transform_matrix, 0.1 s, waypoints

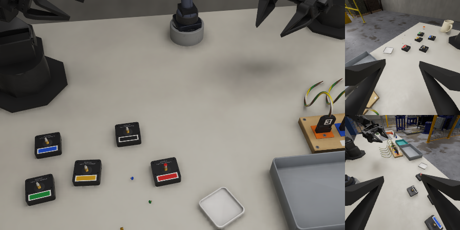R 212 -318 287, 48 74 -47, 85 -53 4, 66. L 318 70 226, 44 -75 -49, -89 -45 -10, 59. Camera 890 -331 691, -64 21 -74, 31 95 0
right matrix: 0.223 0.847 0.482 0.212 0.418 -0.530 0.738 -0.318 0.881 0.036 -0.472 0.287; gripper: 0.066
left matrix: 0.146 -0.886 0.440 0.318 -0.478 -0.452 -0.753 0.070 0.866 -0.100 -0.490 0.226; gripper: 0.059

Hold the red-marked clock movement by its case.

right matrix: 0.061 0.898 0.436 0.234 0.545 -0.395 0.739 -0.315 0.836 0.193 -0.514 0.277
left matrix: -0.036 -0.905 0.424 0.319 -0.575 -0.329 -0.750 0.059 0.818 -0.271 -0.508 0.221; gripper: 0.055
